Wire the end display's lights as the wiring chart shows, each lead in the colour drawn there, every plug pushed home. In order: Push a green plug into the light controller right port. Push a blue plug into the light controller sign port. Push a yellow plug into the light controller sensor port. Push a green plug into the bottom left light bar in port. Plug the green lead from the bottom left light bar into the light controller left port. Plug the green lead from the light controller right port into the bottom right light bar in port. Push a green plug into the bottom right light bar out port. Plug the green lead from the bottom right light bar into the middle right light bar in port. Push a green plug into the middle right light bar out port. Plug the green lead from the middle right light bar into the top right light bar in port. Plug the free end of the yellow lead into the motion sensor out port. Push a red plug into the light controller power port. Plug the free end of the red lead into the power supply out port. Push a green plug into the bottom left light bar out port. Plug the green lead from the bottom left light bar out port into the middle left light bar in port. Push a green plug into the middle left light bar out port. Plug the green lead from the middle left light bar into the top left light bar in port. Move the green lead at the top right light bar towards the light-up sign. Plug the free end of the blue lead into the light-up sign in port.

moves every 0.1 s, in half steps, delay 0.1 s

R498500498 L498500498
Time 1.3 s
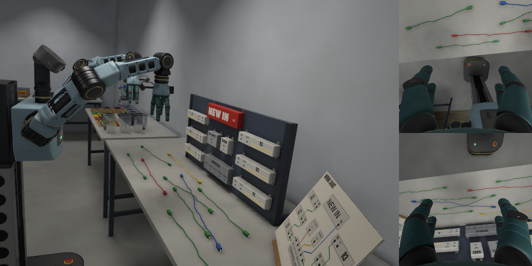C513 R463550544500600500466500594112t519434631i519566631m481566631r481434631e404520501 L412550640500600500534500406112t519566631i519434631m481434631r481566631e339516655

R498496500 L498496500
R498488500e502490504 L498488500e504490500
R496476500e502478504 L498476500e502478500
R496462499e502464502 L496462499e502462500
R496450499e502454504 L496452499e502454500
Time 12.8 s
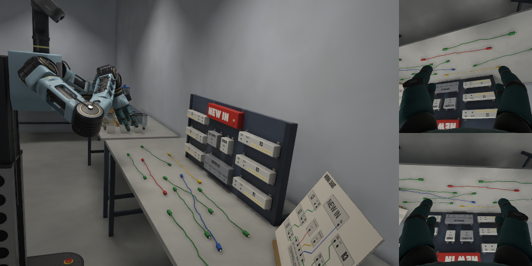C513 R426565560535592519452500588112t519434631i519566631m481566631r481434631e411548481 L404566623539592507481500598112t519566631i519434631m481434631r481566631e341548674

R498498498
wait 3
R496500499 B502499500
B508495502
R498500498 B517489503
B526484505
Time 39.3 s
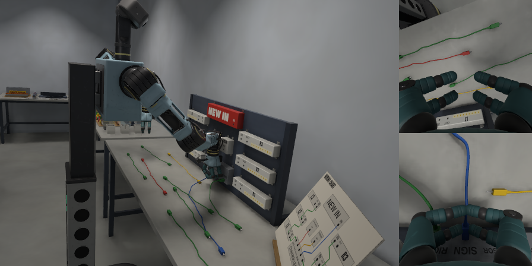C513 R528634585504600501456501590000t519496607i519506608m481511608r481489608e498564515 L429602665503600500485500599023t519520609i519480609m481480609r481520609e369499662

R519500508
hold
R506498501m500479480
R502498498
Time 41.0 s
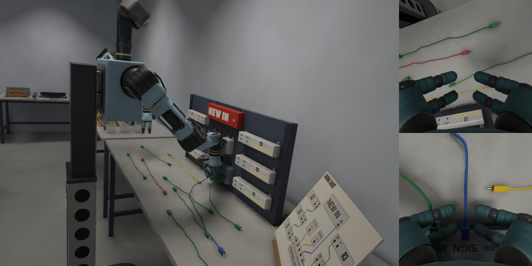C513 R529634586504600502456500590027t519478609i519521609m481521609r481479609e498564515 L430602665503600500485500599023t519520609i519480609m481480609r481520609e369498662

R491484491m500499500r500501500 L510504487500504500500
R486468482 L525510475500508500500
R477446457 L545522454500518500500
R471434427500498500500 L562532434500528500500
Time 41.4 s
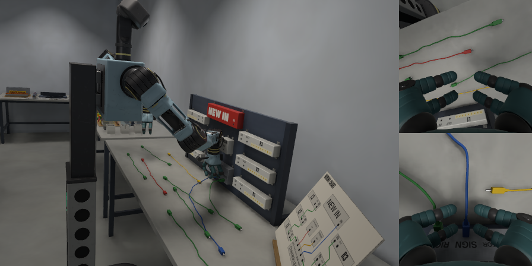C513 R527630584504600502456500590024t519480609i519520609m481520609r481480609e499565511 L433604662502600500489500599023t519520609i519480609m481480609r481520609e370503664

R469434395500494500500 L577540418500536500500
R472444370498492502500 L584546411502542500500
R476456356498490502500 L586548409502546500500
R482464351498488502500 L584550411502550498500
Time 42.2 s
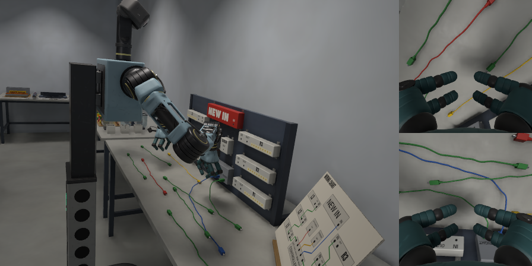C513 R520614540504600503445500584024t519480609i519520609m481520609r481480609e497556464 L460621634502600498542501591023t519520609i519480609m481480609r481520609e391548664

R498462349497484504500 L588546415502554498500
R498462349496486502500 L593544418502554498500
R496462349498486502500 L601536421500554498500
R496464349498486502500 L608530426500552498500
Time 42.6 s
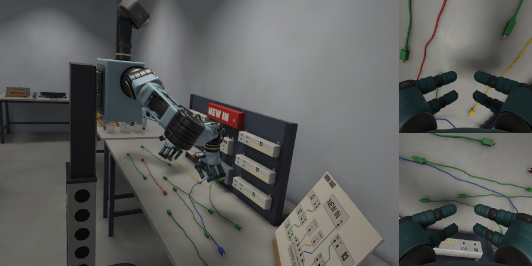C513 R520608515502600503438499579024t519480609i519520609m481520609r481480609e491536444 L476628620501600498568501574023t519520609i519480609m481480609r481520609e408561655

R494466350498486502500 L616520431500550498500
R494468354498488502500 L621514437500546498500
R493472374498492500500 L624512444500542498500
R494478402 L619514451500534498500
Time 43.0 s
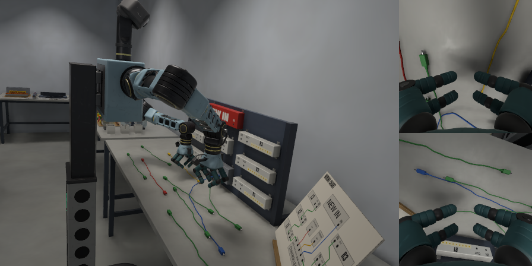C513 R519603491501600502433499574024t519480609i519520609m481520609r481480609e482506437 L496632608500600498585501552023t519520609i519480609m481480609r481520609e429565644

R495486442500498500500 L592518464500522496500
R497492472 L562522478
L531518492
hold
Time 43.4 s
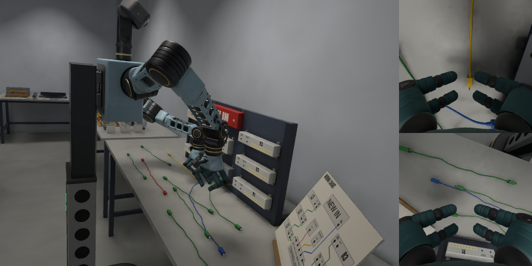C513 R518602483501600502432499573024t519480609i519520609m481520609r481480609e479498437 L509635603500600498590501543023t519520609i519480609m481480609r481520609e440564634

L500502502500500498500
hold
R498500500
hold
hold
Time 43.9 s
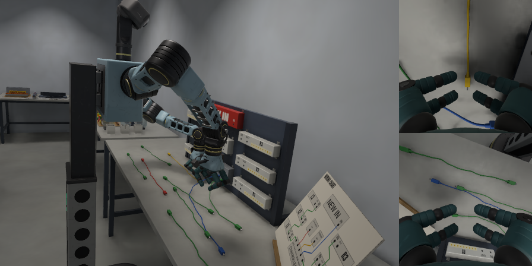C513 R518602483501600502432499573024t519480609i519520609m481520609r481480609e479498437 L509636603501600498590500543023t519520609i519480609m481480609r481520609e440564634

hold
R494498503 L497500504
R495500505
hold
hold
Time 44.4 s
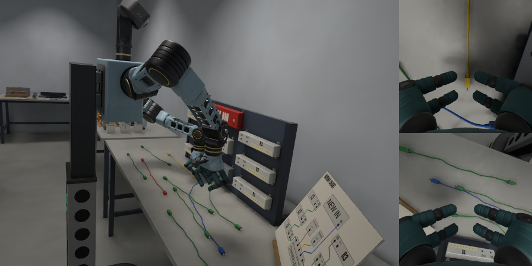C513 R518602483501600502432499573024t519480609i519520609m481520609r481480609e479498437 L509636603501600498590500543023t519520609i519480609m481480609r481520609e440564634

R498498500
hold
hold
L500514504
L501528506
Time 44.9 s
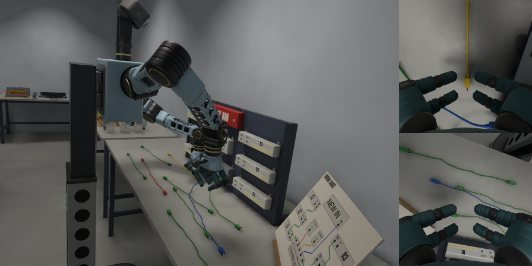C513 R518602483501600502432499573024t519480609i519520609m481520609r481480609e479498437 L509636604501600498590500543023t519520609i519480609m481480609r481520609e440564634

L503542506
L500546504500502498500
L500542502
L498536502
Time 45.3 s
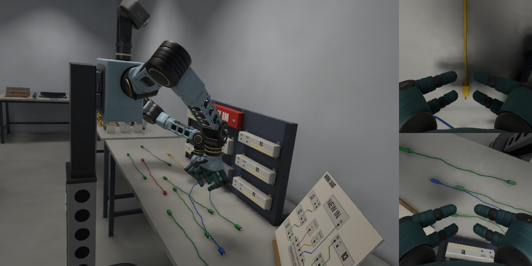C513 R518602483501600502432499573024t519480609i519520609m481520609r481480609e479498437 L510644604501600497591500543023t519520609i519480609m481480609r481520609e441565631

L498526502
L498516500
L498508500
hold
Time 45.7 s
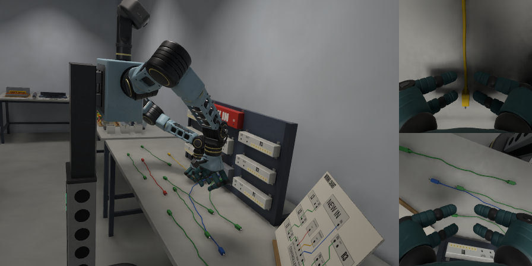C513 R518602483501600502432499573024t519480609i519520609m481520609r481480609e479498437 L510647604501600497591500542023t519520609i519480609m481480609r481520609e441566629

hold
hold
Lt500495500i500504500m500505500r500495500
hold
hold
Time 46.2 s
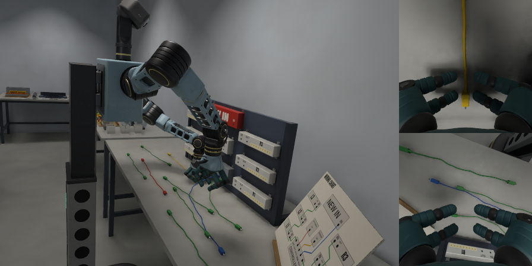C513 R518602483501600502432499573024t519480609i519520609m481520609r481480609e479498437 L510647604501600498591500542018t519516608i519482608m481483609r481517609e441566629

Lt500496501i500504501m500505500r500495500
Lt500496501i500504501m500505500r500495500
Lt500496501i500504501m500505500r500495500
Lt500496501i500504501m500499500r500501500
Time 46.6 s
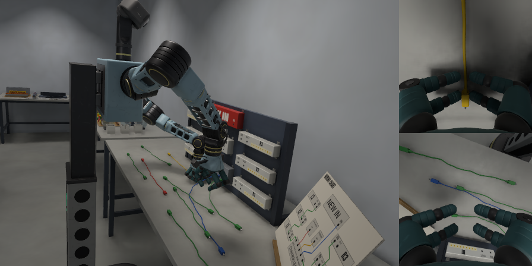C513 R518602483501600502432499573024t519480609i519520609m481520609r481480609e479498437 L510647604501600498591500542009t519512609i519487609m481487609r481513609e441566629

Lt500495501i500504501m500499500r500501500
Lt500495500i500505500
Lt500495500i500505500
Lt500495500i500505500
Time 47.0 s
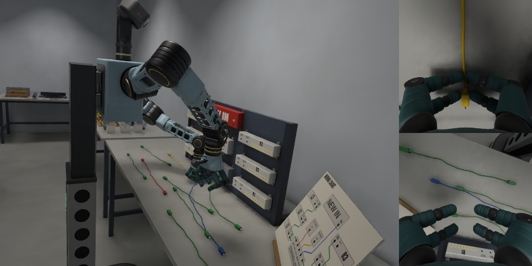C513 R518602483501600502432499573024t519480609i519520609m481520609r481480609e479498437 L510647604501600498591500542000t519507609i519491609m481486609r481514609e441566629

Lt500495500i500505500
Lt500497498i500504497m500505497r500495497
Lt500491492i500514488m500515489r500485489
Lt500486486i500521479m500522480r500478480
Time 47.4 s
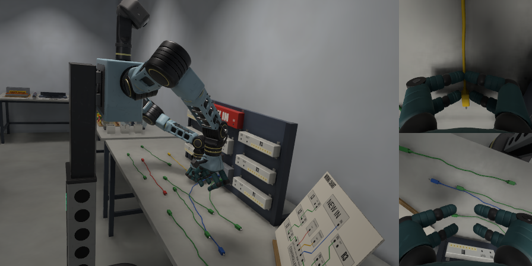C513 R518602483501600502432499573024t519480609i519520609m481520609r481480609e479498437 L510647604501600498591500542000t519505609i519492609m481488608r481512608e441566629

Lt500485485i500522477m500522478r500478478
L496492500
L494478499i500520479r500479479
L481460492500492500500
